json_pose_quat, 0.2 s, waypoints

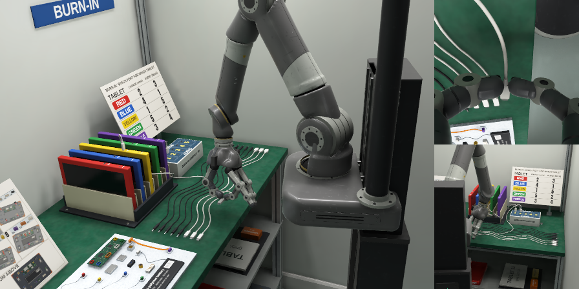R 369 -120 74, 0 26 -97, -93 36 10, 4, tips 0 -15 159, 30 95 177, 0 12 161, -30 122 159. Base. Camera 108 1139 854, 19 -89 -41, -98 -18 -6
{"arm": {"position": [0.369, -0.120, 0.074], "rotation": [0.073, -0.556, 0.821, 0.108], "gripper": 0.004, "thumb": [0.000, -0.015, 0.159], "index": [0.030, 0.095, 0.177], "middle": [0.000, 0.012, 0.161], "ring": [-0.030, 0.122, 0.159]}, "base": [0.000, 0.000, 0.000]}

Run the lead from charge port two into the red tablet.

{"arm": {"position": [0.383, -0.123, 0.103], "rotation": [0.062, -0.664, 0.740, 0.084], "gripper": 0.001, "thumb": [0.000, -0.003, 0.150], "index": [0.030, 0.095, 0.176], "middle": [0.000, -0.008, 0.148], "ring": [-0.030, 0.123, 0.159]}}
